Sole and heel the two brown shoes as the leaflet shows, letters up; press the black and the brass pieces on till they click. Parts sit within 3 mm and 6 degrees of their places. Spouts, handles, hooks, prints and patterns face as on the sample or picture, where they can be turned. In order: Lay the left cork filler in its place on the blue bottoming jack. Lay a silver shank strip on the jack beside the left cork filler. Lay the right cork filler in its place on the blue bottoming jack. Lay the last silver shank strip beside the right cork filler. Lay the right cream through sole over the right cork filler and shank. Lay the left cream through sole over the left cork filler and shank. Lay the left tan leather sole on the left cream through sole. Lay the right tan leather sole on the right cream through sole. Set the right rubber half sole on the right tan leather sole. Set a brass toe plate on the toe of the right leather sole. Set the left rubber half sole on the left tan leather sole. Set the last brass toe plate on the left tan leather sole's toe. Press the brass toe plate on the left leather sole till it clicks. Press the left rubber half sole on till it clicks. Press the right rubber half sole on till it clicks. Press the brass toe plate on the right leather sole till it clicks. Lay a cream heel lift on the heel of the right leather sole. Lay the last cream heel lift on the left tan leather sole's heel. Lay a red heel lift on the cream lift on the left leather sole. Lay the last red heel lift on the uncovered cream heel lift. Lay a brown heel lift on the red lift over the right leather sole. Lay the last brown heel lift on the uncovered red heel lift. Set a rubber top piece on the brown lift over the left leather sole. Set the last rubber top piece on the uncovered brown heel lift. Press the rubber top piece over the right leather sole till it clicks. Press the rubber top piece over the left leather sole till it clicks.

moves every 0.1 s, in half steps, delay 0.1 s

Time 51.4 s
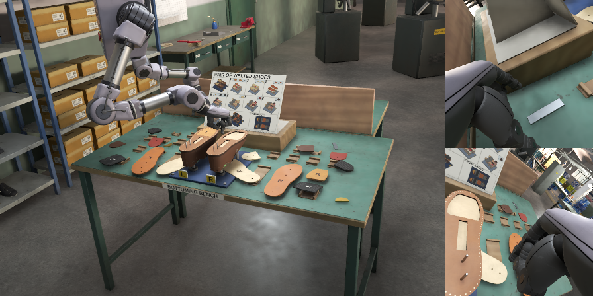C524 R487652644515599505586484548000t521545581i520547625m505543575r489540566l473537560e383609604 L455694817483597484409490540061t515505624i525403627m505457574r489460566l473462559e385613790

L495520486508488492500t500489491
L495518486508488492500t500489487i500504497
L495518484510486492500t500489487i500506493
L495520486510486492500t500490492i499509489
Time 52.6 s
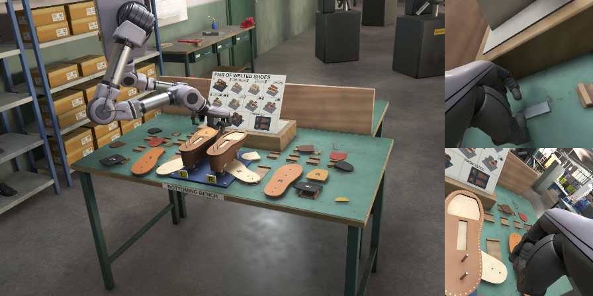C524 R487652644515599505586484548000t521545581i520547625m505543575r489540566l473537560e383609604 L452705809499600500401499514010t515470609i523433610m505457574r489460566l473462559e369619775

Lt500502500i500504500m500499500r500500501l500500501
Lt500498501i500502501m500500501r500500501l500500501
Lt500496500
Lt500498499i500503499l500500499
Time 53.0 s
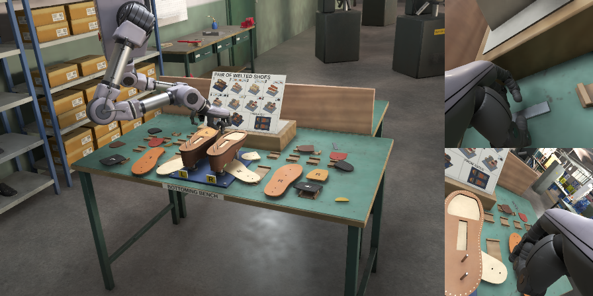C524 R487652644515599505586484548000t521545581i520547625m505543575r489540566l473537560e383609604 L452705809499600500401499514011t516473608i522437609m505456574r489460566l473462560e369619775

Lt500493497i499509496m500500497r500500497l500500498
Lt500499500i500500501m500500501r500500499l500500499
Lt500498500i500501500m500500499
Lt500502501i501495502m500500502r500500502l500500501
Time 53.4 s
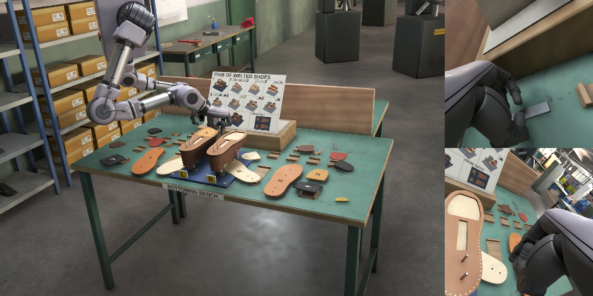C524 R487652644515599505586484548000t521545581i520547625m505543575r489540566l473537560e383609604 L452705809499600500401499514002t516467607i522443607m505456573r489460564l473462559e369619775

Lt500501501
Lm500500501
hold
hold
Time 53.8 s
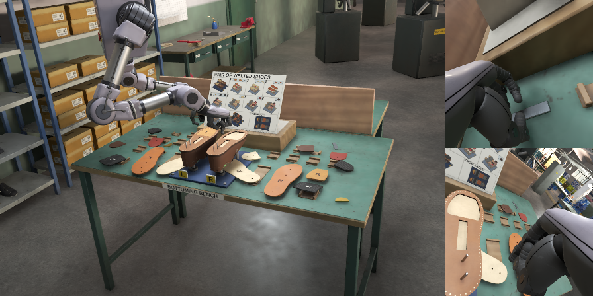C524 R487652644515599505586484548000t521545581i520547625m505543575r489540566l473537560e383609604 L452705809499600500401499514007t516469608i522438609m505456575r489460566l473462560e369619775

hold
hold
hold
hold
Lt500503500i500497500
Lt500506500i501494500
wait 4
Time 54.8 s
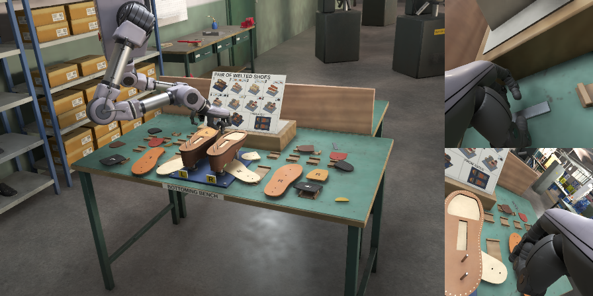C524 R487652644515599505586484548000t521545581i520547625m505543575r489540566l473537560e383609604 L452705809499600500401499514015t516475608i523432609m505456575r489460566l473462560e369619775

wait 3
L500504500
L500516500
L500528500
L500530500
L502524500
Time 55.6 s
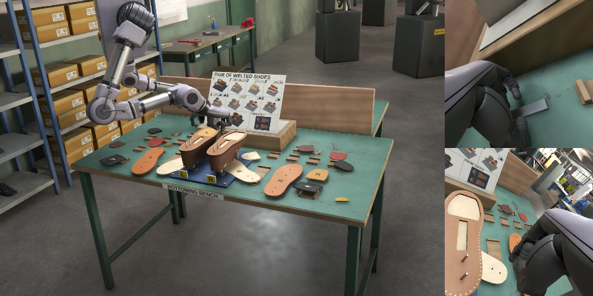C524 R487652644515599505586484548000t521545581i520547625m505543575r489540566l473537560e383609604 L452708809499600500401499514015t516475608i523432609m505456575r489460566l473462560e371620774

L500512500
L500504500
Lt500496501i500503501
Lt500495501i500504501
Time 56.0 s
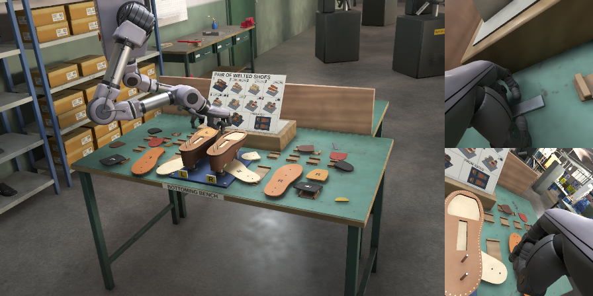C524 R487652644515599505586484548000t521545581i520547625m505543575r489540566l473537560e383609604 L452711809499600500401499514015t516475608i523433609m505456575r489460566l473462560e374620774

hold
Li500504500
Li500504500
Lt500499500i500504500
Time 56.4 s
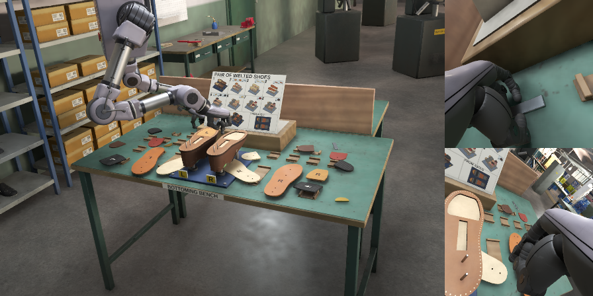C524 R487652644515599505586484548000t521545581i520547625m505543575r489540566l473537560e383609604 L452711809499600500401499514008t516470608i522437609m505456575r489460566l473462560e374620774

Lt500498500i500504500
Lt500497500i500502500
Lt500499500i500501500m500500499r500500499l500500499
Lt500498499i500502499m500500497r500500497l500500497
L498502500
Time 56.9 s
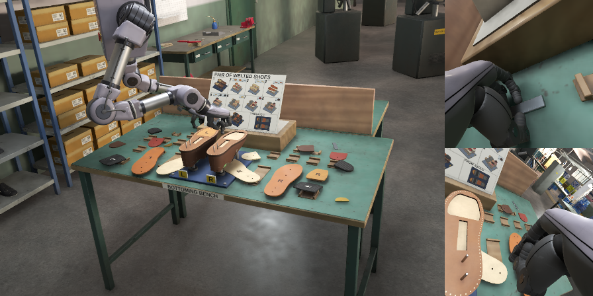C524 R487652644515599505586484548000t521545581i520547625m505543575r489540566l473537560e383609604 L452711809499600500401499514005t516469608i522440609m505456574r489460566l473462559e374620774

L498498502t500496499i500504499m500500497r500500497
L498494504m500500497r500500497l500500498
L500488508m500500497l500500498
L501482512i500505498m500500497r500500497l500500498
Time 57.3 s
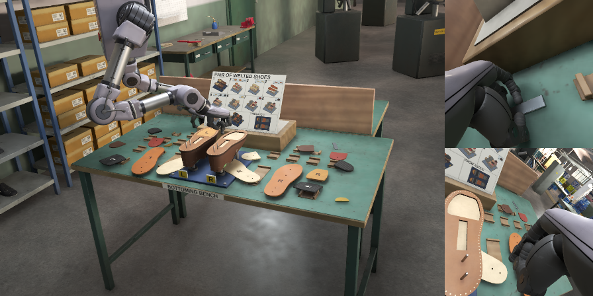C524 R487652644515599505586484548000t521545581i520547625m505543575r489540566l473537560e383609604 L452710810499600500401499514005t515468608i522441609m505456569r489460561l473462556e373620775

L503476514t501496499m500500497r500500497l500500498
L503472516m500500497l500499498
L503472518
L501474516t501495498m500499498r500499499l500499499
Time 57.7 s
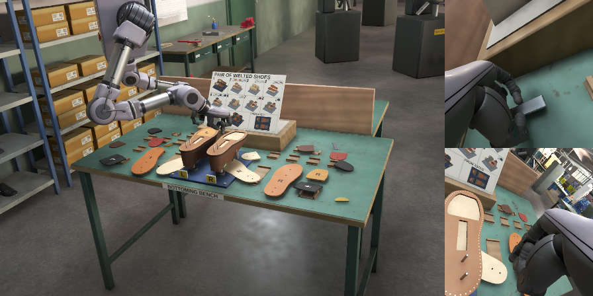C524 R487652644515599505586484548000t521545581i520547625m505543575r489540566l473537560e383609604 L453705813499600500401499514005t516469609i522442609m505456566r489460559l473462553e371619777

L501478512
L502484510
Lr500499499l500499499
hold
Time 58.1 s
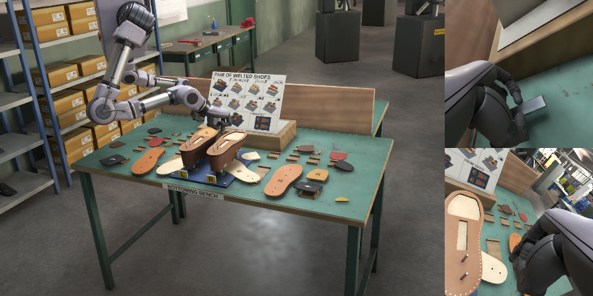C524 R487652644515599505586484548000t521545581i520547625m505543575r489540566l473537560e383609604 L453701815499600500401499514005t516469609i522442609m505455565r488459558l473461553e370617780

hold
L500482500
L498464502500496498500
L483458513500482500500
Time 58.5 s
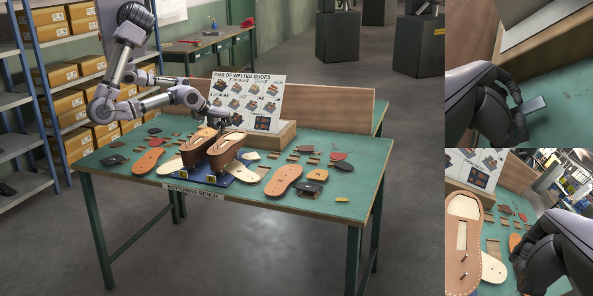C524 R487652644515599505586484548000t521545581i520547625m505543575r489540566l473537560e383609604 L453698815500600500401500513005t516469609i522442609m505455565r488458557l472460552e369617780

L471458525500466500500
L460464534500452500500
L454470538500444500500
L452472542500438500500
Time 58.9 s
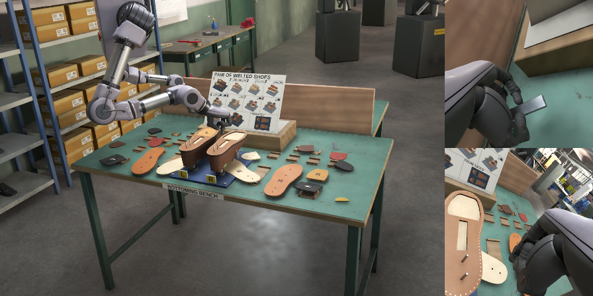C524 R487652644515599505586484548000t521545581i520547625m505543575r489540566l473537560e383609603 L446690821499600500401499486005t516469609i522442609m505455565r488458557l472460552e358613782

L452474542500438500500
L452474542500438500500
L450474542500438500500
L450474542502438500500
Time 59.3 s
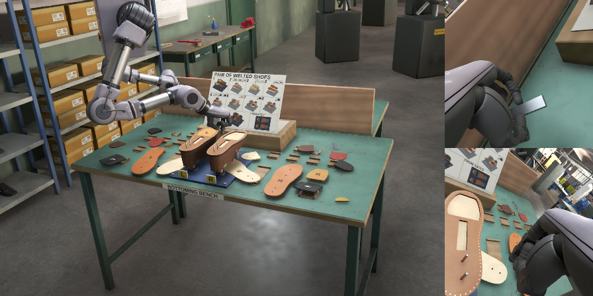C524 R487652644515599505586484548000t521545581i520547625m505543575r489540566l473537560e383609603 L436684830500600499418499443005t516469609i522442609m505455565r488458557l472460552e348609782

L452474544502438500500
L452474544500438500500
L450472544500438500500
L450474542500438500500
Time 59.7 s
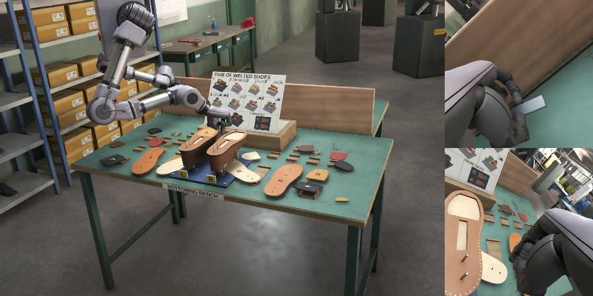C524 R487652644515599505586484548000t521545581i520547625m505543575r489540566l473537560e383609603 L424677840500600499456499410005t516469609i522442609m505455565r488458557l472460552e342602787

L450474542500438500500
L452474542500438500500
L452474542500438500500
L452474542500438500500
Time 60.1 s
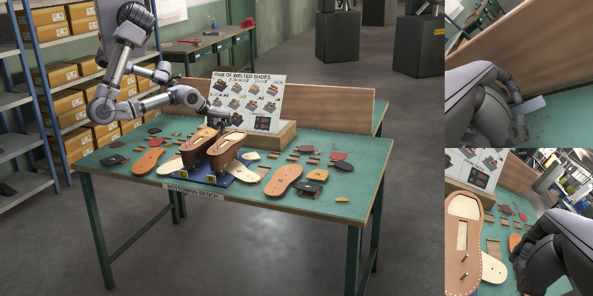C524 R487652644515599505586484548000t521545581i520547625m505543575r489540566l473537560e383609603 L415672848501600500495500400005t516469609i522442609m505455565r488458557l472460552e341597793

L450474544500438502500
L450474542498440502500
L450474540498438500500
L450472542500438500500
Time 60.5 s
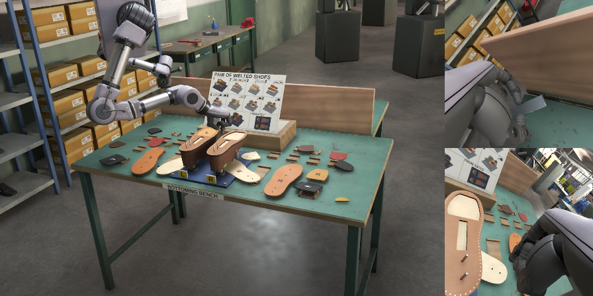C524 R487652644515599505586484548000t521545581i520547625m505543575r489540566l473537560e383609603 L403666859502600500545499411005t516469609i522442609m505455565r488458557l472460552e343587804

L452474542500440502500
L456476538498446502500
L463478532498452500500
L469482525500462500500
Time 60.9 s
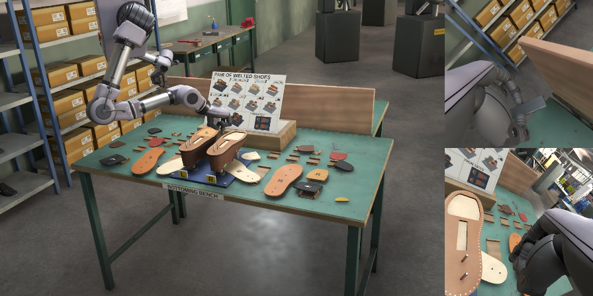C524 R487652644515599505586484548000t521545581i520547625m505543575r489540566l473537560e383609603 L393661867502600501577499436005t516469609i522442609m505455565r488458557l472460552e346578813

L479488517500474502500
L490496508
L496498502500496500500
hold
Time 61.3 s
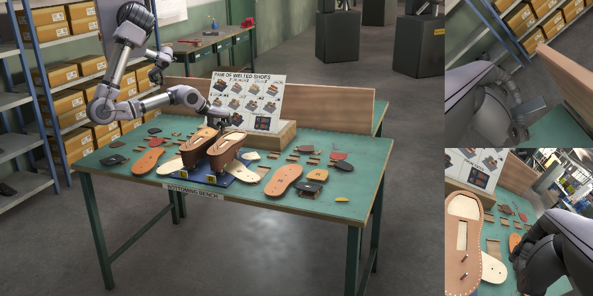C524 R487652644515599505586484548000t521545581i520547625m505543575r489540566l473537560e383609604 L390659869501600501584499446005t516469609i522442609m505455565r488458557l472460552e348576815

hold
L502500500
B500498501
B501493501
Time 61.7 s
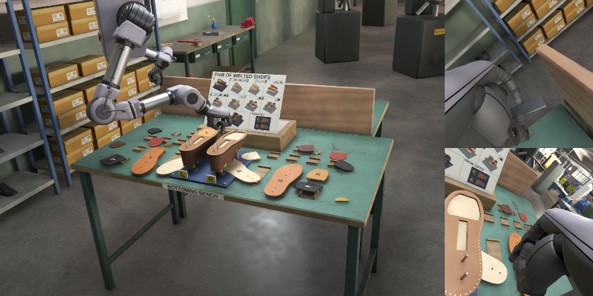C524 R487652644515599505586484548000t521545581i520547625m505543575r489540566l473537560e383609604 L390659869502600501584499446005t516469609i522442609m505455565r488458557l472460552e348575815

B502486502
B503480504
B503475505
B504469506
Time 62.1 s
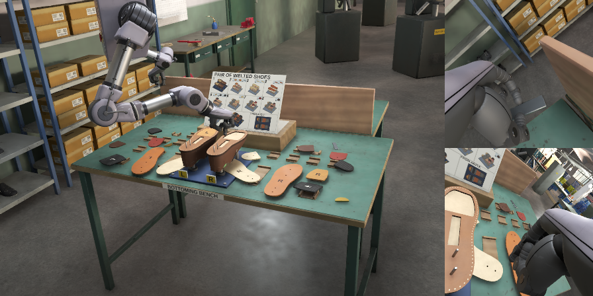C524 R490652639515599505586484549000t521545581i520547625m505543575r489540566l473537560e385610599 L392659863502600501585499447005t516469609i522442609m505455565r488458557l472460552e349575810

B505464506
B506459507
B506456508
B506451509
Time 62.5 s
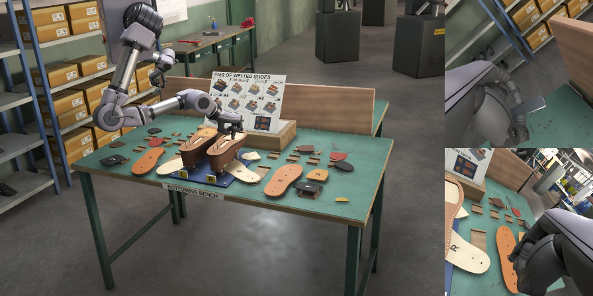C524 R500652624515599505585484551000t521545581i520547625m505543575r489540566l473537560e397610581 L396659846502600501586499449005t516469609i522442609m505455565r488458557l472460552e355575791

B507446510
B508442511
B509439511
B509436512
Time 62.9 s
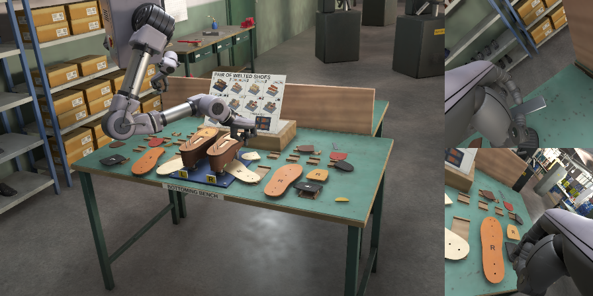C524 R512653605515599506583484553000t521545581i520547625m505543575r489540566l473537560e411610558 L402659824501600501587499452005t516469609i522442609m505455565r488458557l472460552e363575767

B509433512
B510431513
B510430513
B510427513
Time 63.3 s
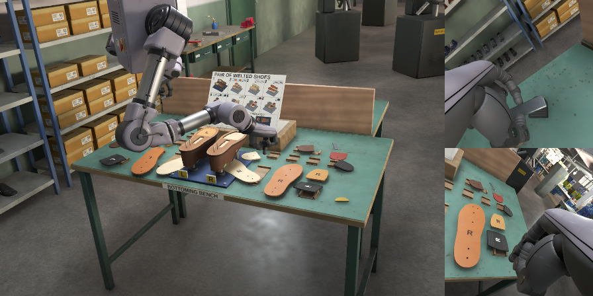C524 R527652586515599506581484556000t521545581i520547625m505543575r489540566l473537560e424610539 L409659801501600501589499454005t516469609i522442609m505455565r488458557l472460552e370575746

B510426513
B511426513
B511426514
B510428514
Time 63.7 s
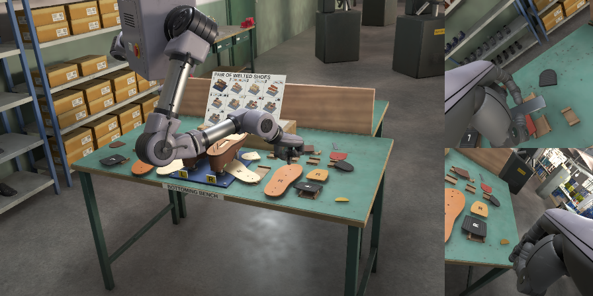C524 R545652562515599506579484559000t521545581i520547625m505543575r489540566l473537560e445610512 L419659773502600501591499458005t516469609i522442609m505455565r488458557l472460552e382575717

B510427514
B510428513
B510430512
B510432512
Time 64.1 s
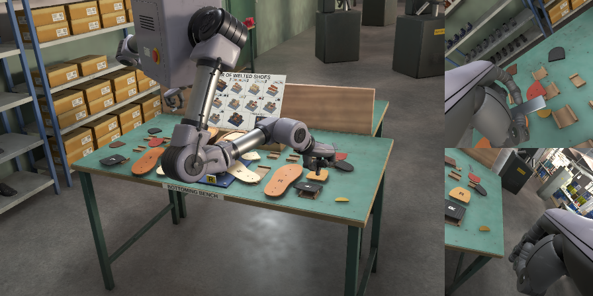C524 R564652541514599507577484562000t521545581i520547625m505543575r489540566l473537560e466610486 L429659745501600501592499462005t516469609i522442609m505455565r488458557l472460552e395575688

B509436512
B508439511
B508441511
B508446510
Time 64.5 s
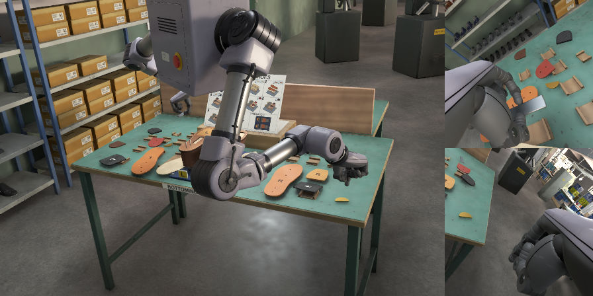C524 R582652521514599508574484565000t521545581i520547625m505543575r489540566l473537560e486609463 L440659721501600501594499465005t516469609i522442609m505455565r488458557l472460552e408575662

B507450509
B506455508
B506459508
B505463507
